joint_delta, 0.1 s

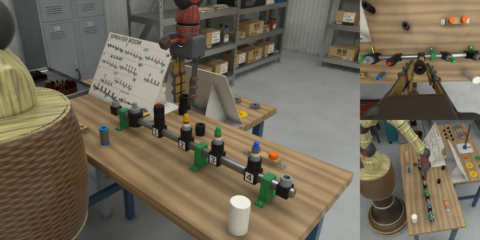R joints 9 5 37 103 1 35 -23, 497 -71 207, -1 1 -100, 22 -98 -2, 32. Torso joints 313. Base. Camera -4 -799 558, 50 75 -43, 83 -55 0

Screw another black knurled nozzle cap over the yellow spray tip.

R504508504496493490501468 B500500500
